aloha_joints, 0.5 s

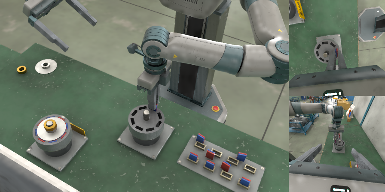R joints 68 34 -33 93 -70 88 -32, 627 -100 319, -4 86 -51, 100 1 -5, 128. L joints 89 35 -82 103 91 -97 -19, 603 163 127, 0 0 -100, -100 -6 0, 9. Torso joints 680. Camera 1182 504 936, -55 -36 -75, -55 84 0
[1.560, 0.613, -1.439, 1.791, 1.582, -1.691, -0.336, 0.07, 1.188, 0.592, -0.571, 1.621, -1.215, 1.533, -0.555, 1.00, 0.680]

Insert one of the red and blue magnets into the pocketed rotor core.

[1.538, 0.614, -1.448, 1.793, 1.560, -1.675, -0.336, 0.00, 1.188, 0.591, -0.571, 1.619, -1.215, 1.533, -0.556, 1.00, 0.680]
